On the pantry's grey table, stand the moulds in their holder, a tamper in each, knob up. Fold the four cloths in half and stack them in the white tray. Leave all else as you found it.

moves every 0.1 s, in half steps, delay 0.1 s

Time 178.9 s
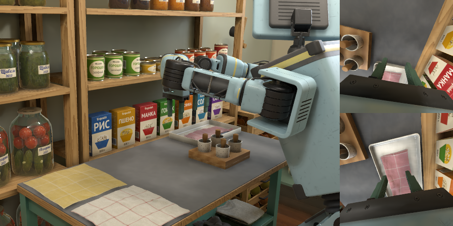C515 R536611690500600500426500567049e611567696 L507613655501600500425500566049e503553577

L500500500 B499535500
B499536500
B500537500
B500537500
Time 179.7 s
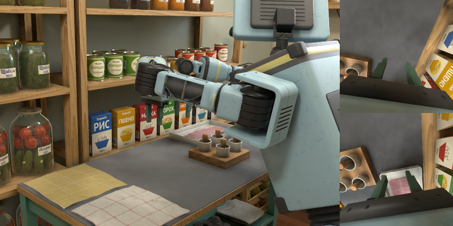C515 R514611665500600500425500567049e588567671 L485613630501600500425500566049e481553551

B500539500
B499540501
B499540501
B499540500
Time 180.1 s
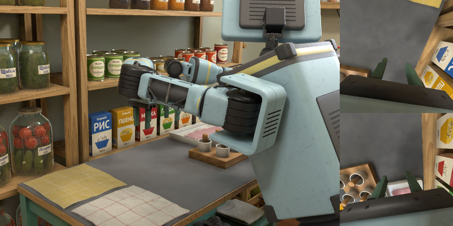C515 R502611652500600500425501567049e576567657 L473613617501600500425501566049e470553538

B499540500
B500540500
B500539500
B499539500
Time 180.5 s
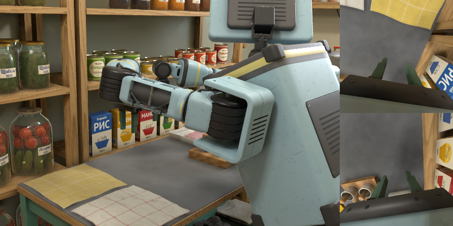C515 R491611639500600500425500567049e565567644 L461613603501600500425501566049e458553525

B499539501
B499539501
B500538500
B500537500
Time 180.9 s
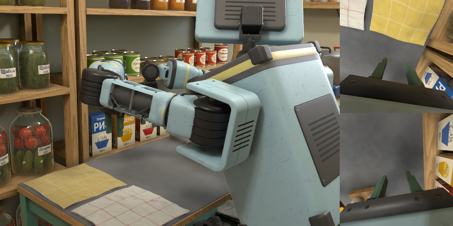C515 R479611625500600500425500566049e553567631 L449613590501600500425501566049e447553511

B499536500
B499536501
B499535501
B500534500
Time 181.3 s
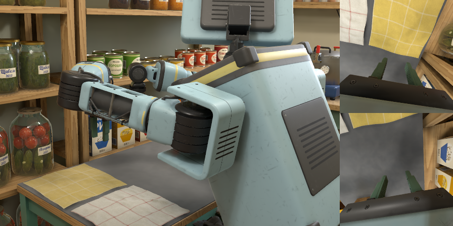C515 R468611613500600500425500566049e543567619 L439613578501600500425501566049e436553499

B500533500
B500531500
B499530500
B499529500
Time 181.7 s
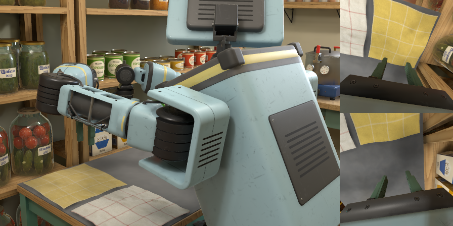C515 R459611602501600500425501566049e533567608 L429613567501600500425501566049e427553488

B499528501
B500527501
B500526500
B500524500
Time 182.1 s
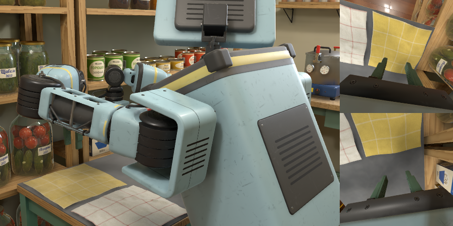C515 R450611593500600500425500566049e525567599 L421613557501600500425501566049e419553479

B500522500
B499521500
B499519500
B500518500
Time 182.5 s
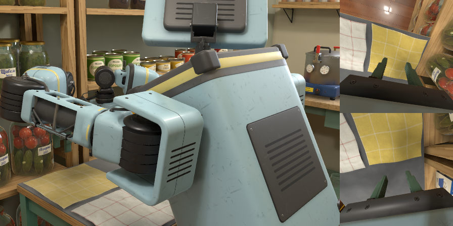C515 R444611585501600500425501566049e519567592 L414613550501600500425501566049e413553472

B500516500
B500514500
B500513500
B500511500
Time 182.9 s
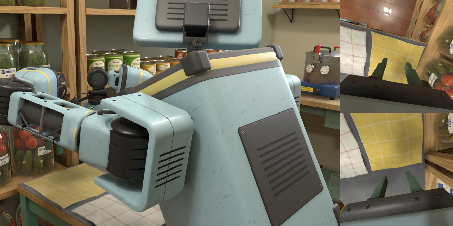C515 R439611580501600500425501566049e515567587 L410613545501600500425501566049e408553467

B500509500
B500507500
B500505500
B500503500
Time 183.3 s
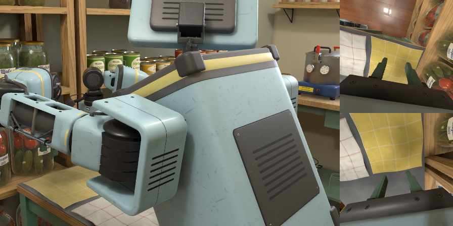C515 R437611577501600500425501566049e512567584 L407613542501600500425501566049e406553465

B500502500
hold
hold
hold
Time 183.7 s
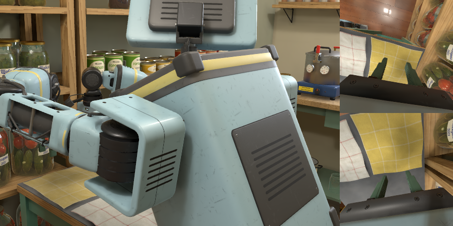C515 R437611577500600500425500566049e512567584 L407613541501600500425501566049e406553464

R500506500 L500506500
R502512499 L501512502
R504524501 L501524502
R504534501 L501534504
R504548501 L502548506
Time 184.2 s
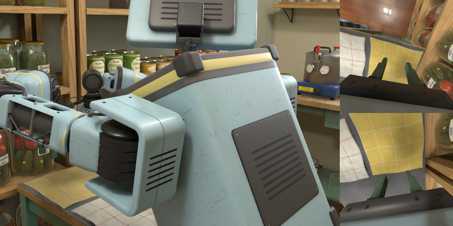C515 R437615577501600500425501566049e513570584 L407617542501600500425501566049e406555465

R507558502 L500560506
R509568501 L500568508500502500500
R509572501 L502572508
R507568502501502502500 L502568508
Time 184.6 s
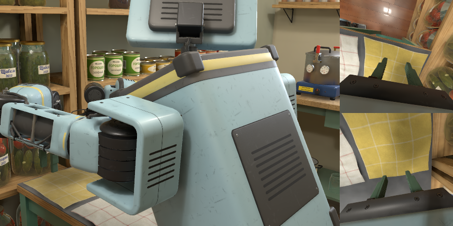C515 R438626577501600500425501566049e514576585 L407628543501600500425501566049e406561467

R507560502e509522501 L502560506
R506548500e506516500 L501548504
R504536501 L501538502
R502526499 L501526502
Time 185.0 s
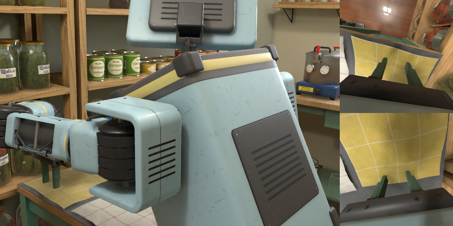C515 R440640577500600500426500567049e517583585 L408642544501600500425501567049e408569469

R500518500 L501518502
R500512500 L498510501
R500510500 L500508500
L500506500
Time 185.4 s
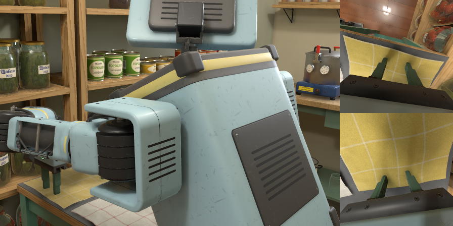C515 R440644578500600500426500567049e516584584 L408646544501600500425501567049e409571470

hold
hold
hold
R500504500500500500494 L500504500500500500494
hold
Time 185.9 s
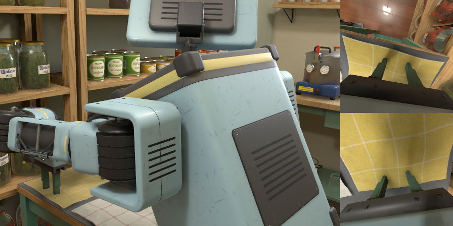C515 R440644577500600500426500567045e516584584 L408646544501600500425501567044e409571470

hold
hold
R498504501500500500495 L500504500500502500495
hold
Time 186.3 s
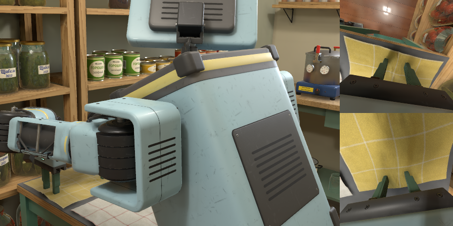C515 R440644577501600500426501567039e516584584 L408646544501600500426501567039e409571470

L500504500500500500500
R500504500501500502494 L500504500500500500494
hold
hold
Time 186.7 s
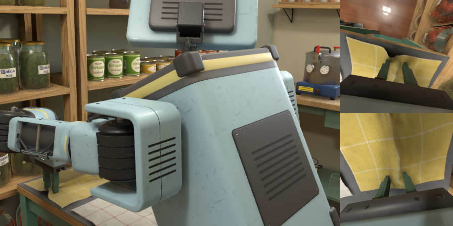C515 R440644577500600500426500567033e516584584 L408646544501600500426501567033e409571470

R500504500500500500496 L500504500500500500495
hold
R499504502500500500494 L498504501500500500495
hold
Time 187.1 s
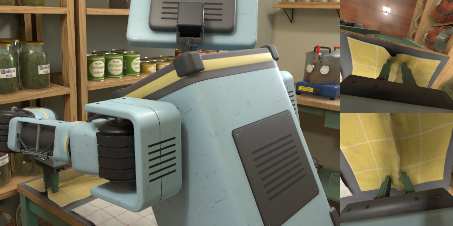C515 R440644577500600500426500567023e516584584 L408646544501600500426501567024e409571470

hold
R498504501500500500495 L500504500500500500495
hold
hold
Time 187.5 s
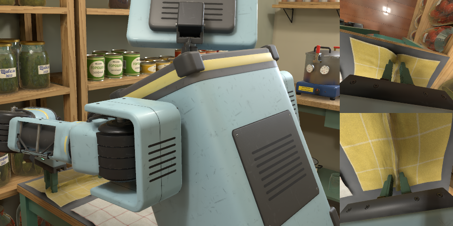C515 R440644577501600500426501567018e516584584 L408646544501600500426501567019e409571470

R501504502500500500495 L500504500500500500494
hold
R500504500500500500496 L498504501500500500496
hold
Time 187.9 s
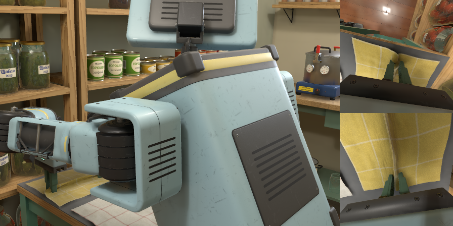C515 R440644577500600500426500567009e516584584 L408646544500600500426500567008e409571470

L500504500
R500504500500500500495 L500504500500500500495
R500504500500500500495
hold
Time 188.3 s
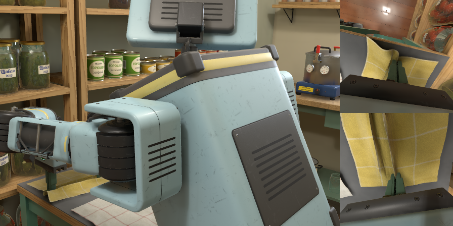C515 R440644577500600500426500567002e516584584 L408646544500600500426500567002e409571470

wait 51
R501500502 L500500500
R501494502 L500494500
R501484502 L499484498
R500474500 L499474498
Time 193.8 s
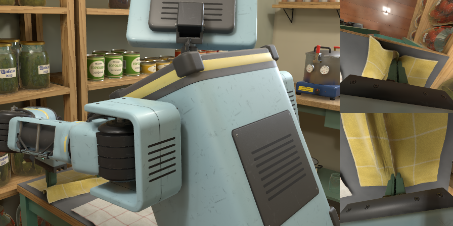C515 R440643578500600500426500567002e516583584 L408645545501600500426501567002e408570470

R500466500 L501464498
R499460502 L501458498
R499456502 L501456498
R499454502 L501454498
